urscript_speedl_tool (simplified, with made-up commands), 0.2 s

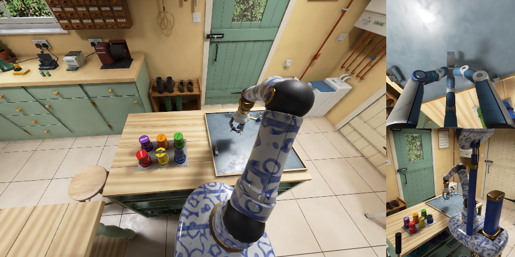R 266 637 533, 1 100 1, -78 2 -63, 10, tips 0 -13 145, 11 7 145, -11 7 145. Base. Head -4 50. Camera 743, 0 76 64, 100 0 0

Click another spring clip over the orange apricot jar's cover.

speedl(in_tool([-0.120, 0.201, -0.049, 0.01, 0.04, -0.25]), a=5)
rq_move(255)
set_thumb([0.000, 0.000, 0.000])
set_index([0.000, 0.000, 0.000])
set_middle([0.000, 0.000, 0.000])
set_base([0.000, 0.000, 0.00])
set_head([0.00, 0.00])
